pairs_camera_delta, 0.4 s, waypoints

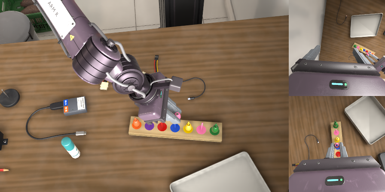R 77 48 854, 56 45 69, -13 87 -47, 17. L 356 -2 633, 8 48 88, -97 24 -4, 110. Camera 873, -8 -48 -87

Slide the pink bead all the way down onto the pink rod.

R: position x=+56 y=+4 z=-9 rotation rx=+0.2 ry=+0.0 rz=-0.1 grip=-17 | L: position x=+1 y=+1 z=+0
